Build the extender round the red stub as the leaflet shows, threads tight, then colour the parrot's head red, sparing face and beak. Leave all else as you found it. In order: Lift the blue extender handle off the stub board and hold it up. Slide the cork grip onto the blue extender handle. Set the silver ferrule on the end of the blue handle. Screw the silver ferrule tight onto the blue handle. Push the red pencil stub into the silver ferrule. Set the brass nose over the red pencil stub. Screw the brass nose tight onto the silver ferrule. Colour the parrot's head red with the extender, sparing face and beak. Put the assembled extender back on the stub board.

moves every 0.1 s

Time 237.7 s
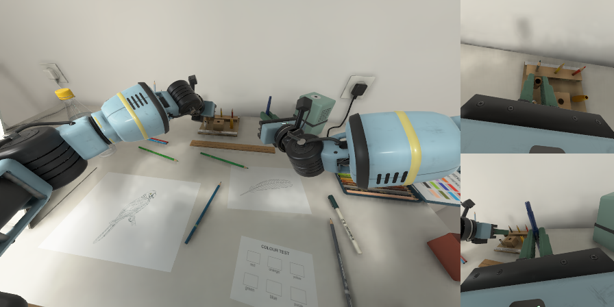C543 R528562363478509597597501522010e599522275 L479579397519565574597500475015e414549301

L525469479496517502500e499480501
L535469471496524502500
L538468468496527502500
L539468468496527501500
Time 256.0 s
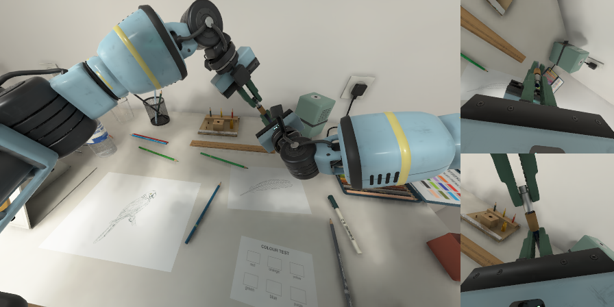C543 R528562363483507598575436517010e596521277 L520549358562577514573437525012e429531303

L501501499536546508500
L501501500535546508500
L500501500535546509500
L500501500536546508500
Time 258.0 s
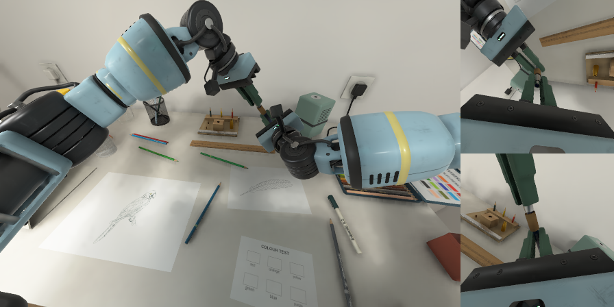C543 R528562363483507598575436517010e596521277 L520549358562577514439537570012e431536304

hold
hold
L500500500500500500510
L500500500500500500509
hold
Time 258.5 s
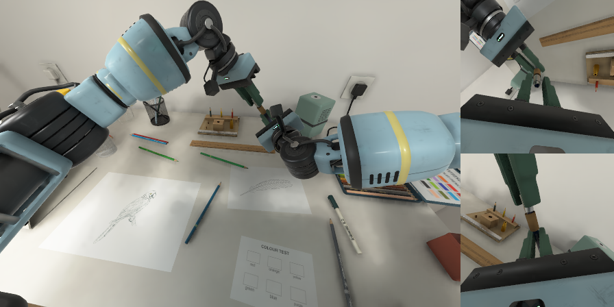C543 R528562363483507598575436517010e596521277 L520549358562577514439537570021e431536304

hold
L501500500492490499500
L500500500477472495500
L500500500467459493500e498495499
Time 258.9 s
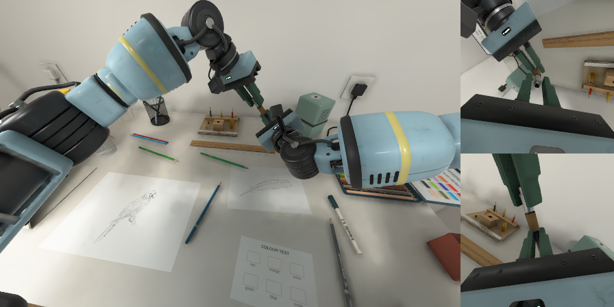C543 R528562363483507598575436517010e596521277 L520549357562577513428548550021e431536304

L499500500465455492500
L500499500465454492500
L500500500464454492500
L500500500464454491500
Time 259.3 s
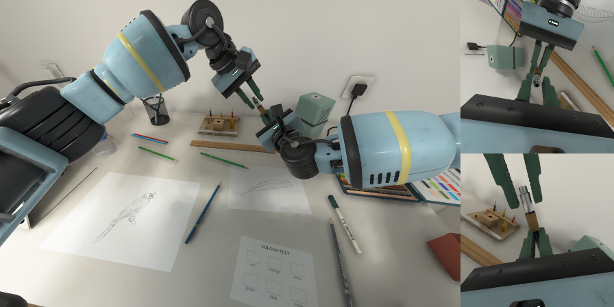C543 R528562363483507598575436517010e596521276 L520549357561578514429562466021e431534304

L500500500464454491500
L500500500464455492500
L500499500464455492500
L500500500464454492500
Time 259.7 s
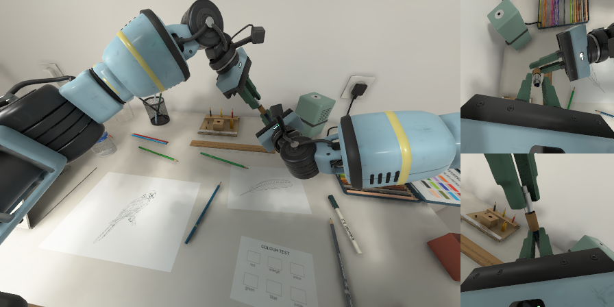C543 R528562363483507598575436517010e596521277 L520549357562578513482530406021e430534304

L500500500465455492500
L500499500464454491500
L500499500464454491500
L500500500464455492500
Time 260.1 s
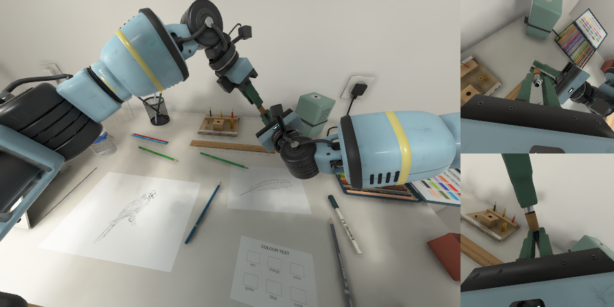C543 R528562363483507598575436517010e596521277 L520549357562577514548476416021e430533304

L500500500464455492500
L500500500464455492500
L499500500464455492500
L499500500464454492500
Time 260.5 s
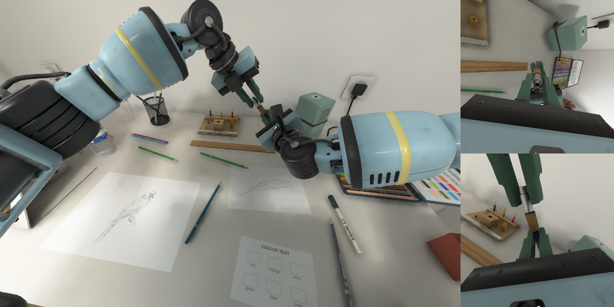C543 R528562363483507598575436517010e596521277 L520549357562577513578439487021e429532303

L500500500465455492500
L501500500464455492500
L500500500464455492500e499492499
Re503503499 L500500500464454492500
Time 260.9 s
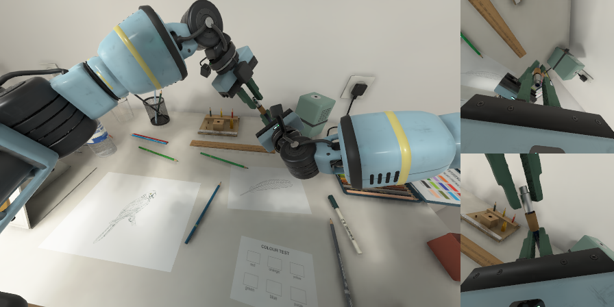C543 R528562363483507598575436517010e596521277 L520549357562577514551447568021e429530303

L500499500464454492500
L500501500464455492500
L500499500464455492500
L500500499472465494500
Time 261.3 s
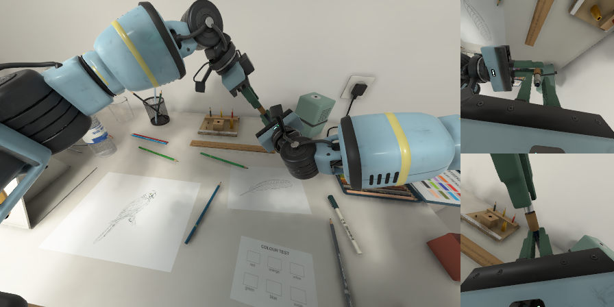C543 R528562363483507598575436517010e597522277 L520549358562577514486493599021e428528303

L500500500487483497500
hold
hold
hold
L500500500500500500479
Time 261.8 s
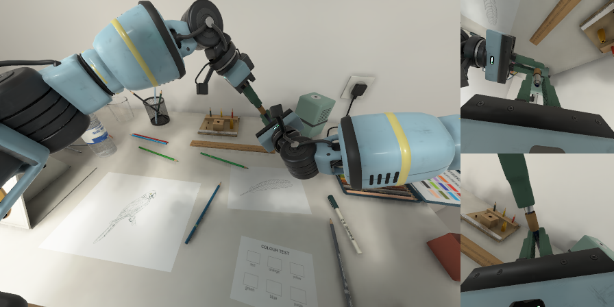C543 R528562363483507598575436517010e597522277 L520549358562577514472505596021e428528303

hold
hold
hold
L500500500508510502500
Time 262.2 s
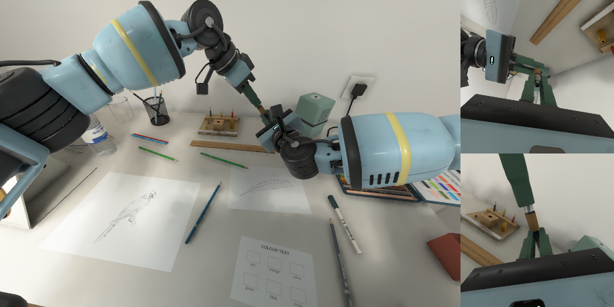C543 R528562363483507598575436517010e597522277 L520549358562577514471505596012e428528303

L500500500522529505500
L501500500532542507500
L501500500535545508500
L500500499536545508500
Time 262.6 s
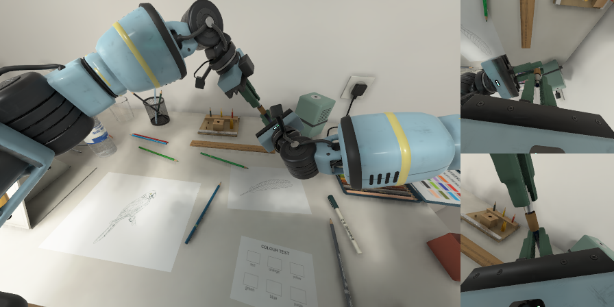C543 R528562363484507598575436517010e597522277 L520549358562577514525464590012e429529303

L500500499536546508500
L500500499535546508500
L501501500536546508500
L501501500536546508500
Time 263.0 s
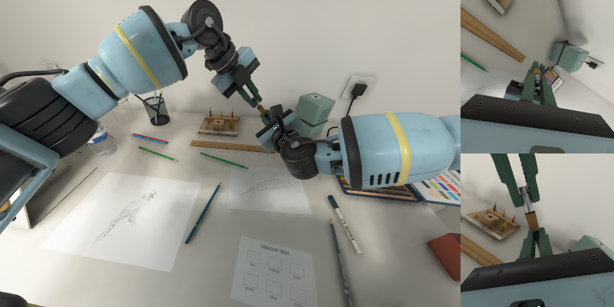C543 R528562363483507598575436517010e597522277 L520549358562577514574437524012e429531303

L500500499535545508500
L500500499536545508500
L500501499536546508500
L500501500535546509500
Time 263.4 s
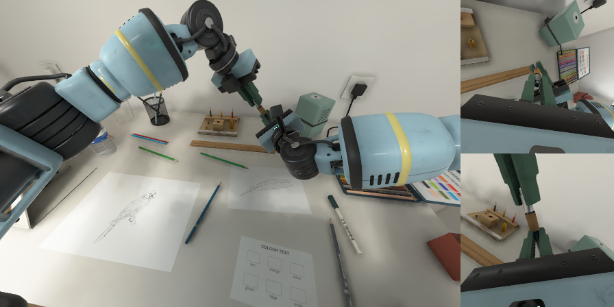C543 R528562363483507598575436517010e597522277 L520549358562577514568456441012e429533304

L500501500535545509500
L500500500535545508500
L499501500535546508500
L500501500536546509500
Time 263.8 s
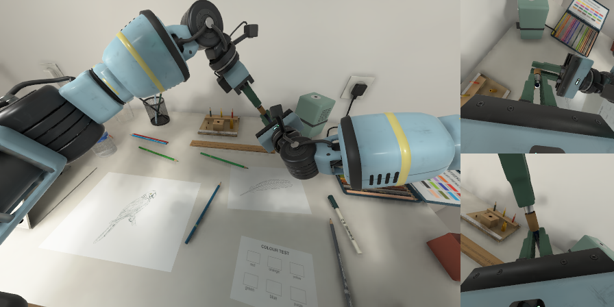C543 R528562363483507598575436517010e597522277 L520549358562577514512507401012e430534304

L500501500536545509500
L500501499536545509500
L500501500535545509500
L500501500535546509500
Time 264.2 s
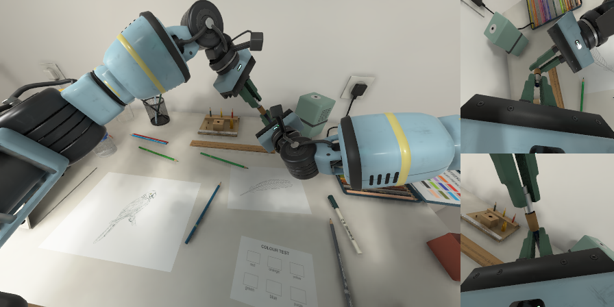C543 R528562363483507598575436517010e597522277 L520549357562577514448553433012e431535304

L500501500536546509500
L499501500536545508500
L499500500536546509500
L500500500536545509500
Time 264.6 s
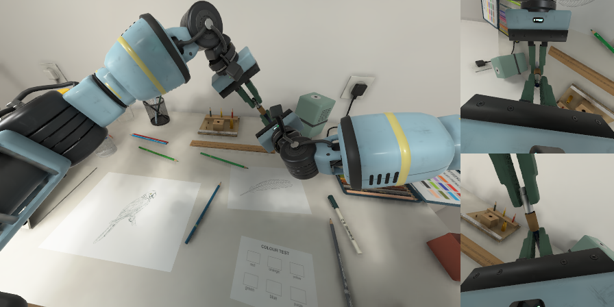C543 R528562363483507598575436517010e597522277 L520549357562577514422560515012e431536304

L501500500536546509500
L500501500528535507500
L500501500513516503500
L500501500503505501500
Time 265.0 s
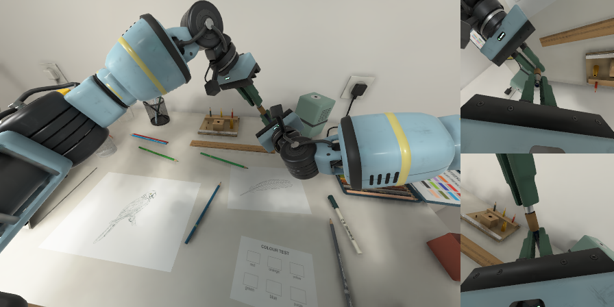C543 R528562363483507598575436517010e597522277 L520549358562577514438537570012e431536304

hold
L500500500
hold
L500500500500500500510
L500500500500500500509
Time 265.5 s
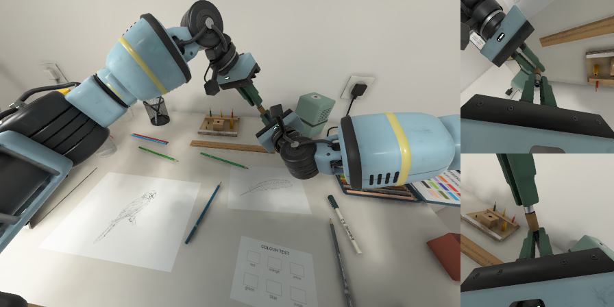C543 R528562363483507598575436517010e597522277 L520549358562577514439536570016e431536304

hold
hold
L500500500492489498500
L500500500477471495500
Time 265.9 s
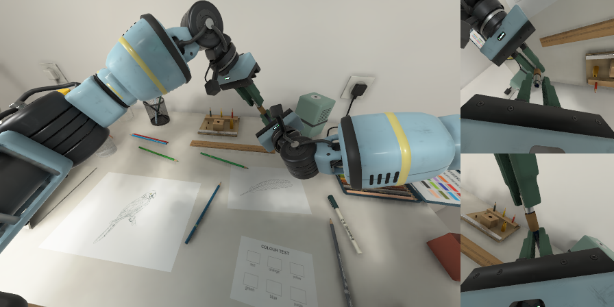C543 R528562363483507598575436517010e597522277 L520549358562577514435540564021e431536304

L500500500467459493500
L500500500464455492500e498496499
L500500500464454492500
L500499500465455492500
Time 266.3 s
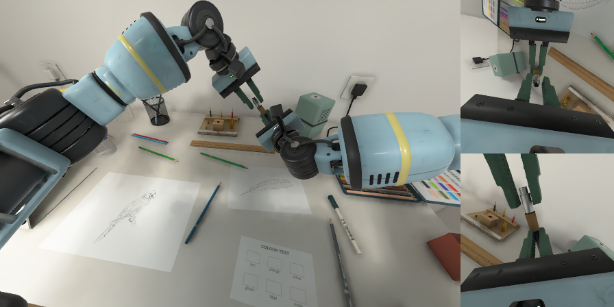C543 R528562363483507598575436517010e597522277 L520549358561578514423563487021e431535304

L500500499464455492500
L500500500464454492500
L500500500464454492500
L500500500465455491500
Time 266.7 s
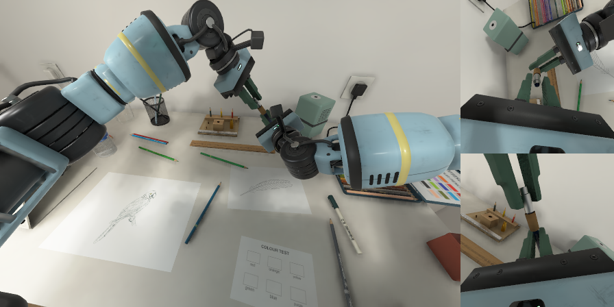C543 R528562363483507598575436517010e597522277 L520549357561578513466542416021e431534304

L500500500465454492500
L500500500464454492500
L500500500464454491500
L500500500464455491500
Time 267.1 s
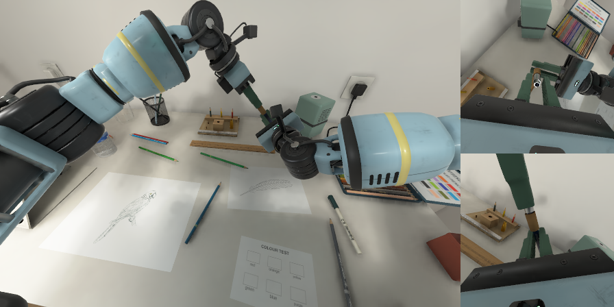C543 R528562363483507598575436517010e597522277 L520549357562577514533490406021e430534304

L500500500464455492500
L500500500464455492500e499494500
L500500500464454492500
L499500500464454492500
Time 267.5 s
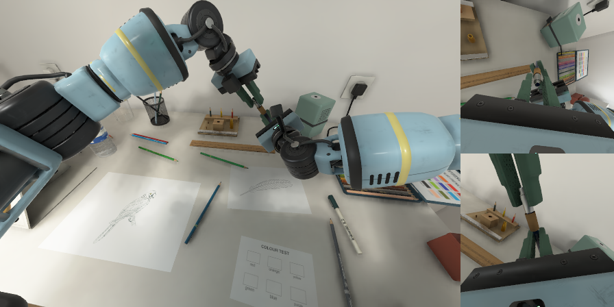C543 R528562363483507598575436517010e597522277 L520549357562577513576445466021e429532303

L500500500464455492500
L500500500464455492500
L500499500464454492500
L500500500464454492500
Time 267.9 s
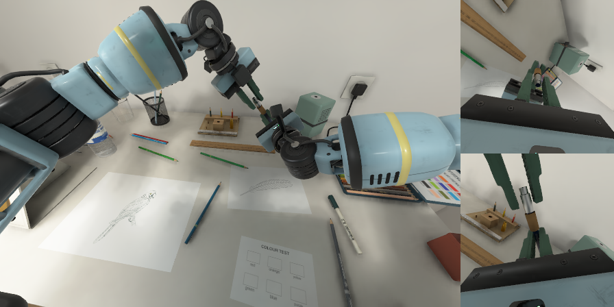C543 R528562363483507598575436517010e597521276 L520549357562577514563441550021e429531303

L500500500464454492500
L500500500464455492500
L500500500464455492500
L500500500464454492500
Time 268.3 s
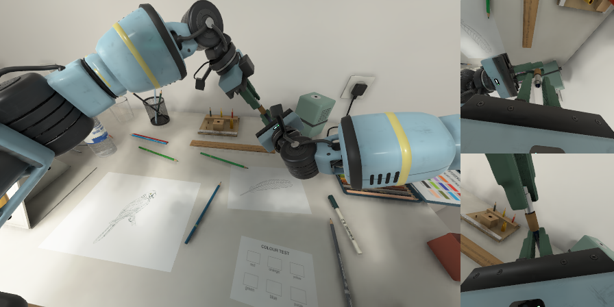C543 R528562363483507598575436517010e597521276 L520549357562577514504480598021e429529303

L500500500472464493500
L500500500487484497500
hold
L500500500500500500500
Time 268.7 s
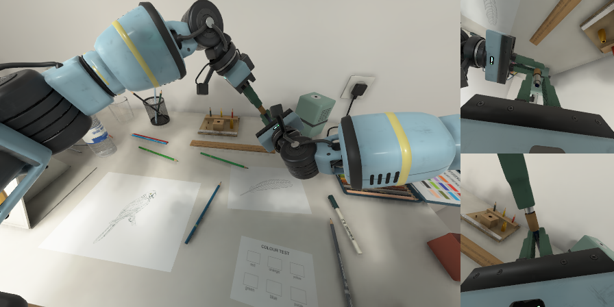C543 R528562363483507598575436517010e597521276 L520549358562577514472506596021e428528303

hold
hold
L500500500500500500479
hold
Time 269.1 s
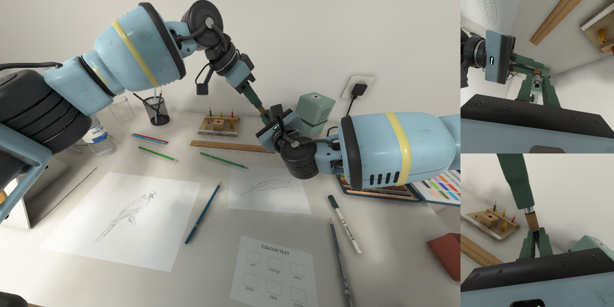C543 R528562363483507598575436517010e597521276 L520549358562577514472505596014e428528303

hold
hold
L500500500508510502500
L500500500522529505500
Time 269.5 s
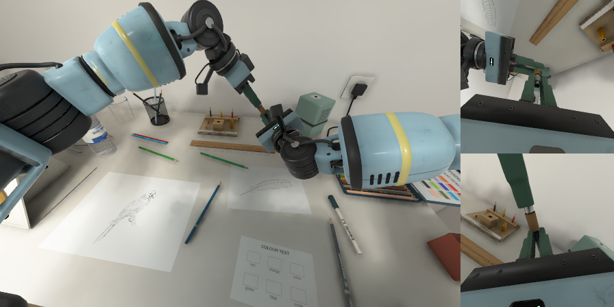C543 R528562363483507598575436517010e597521276 L520549358562577514477500597012e428529303

L501500500532541507500
L501501500535545508500
L501500499536546508500
L500500499536546508500
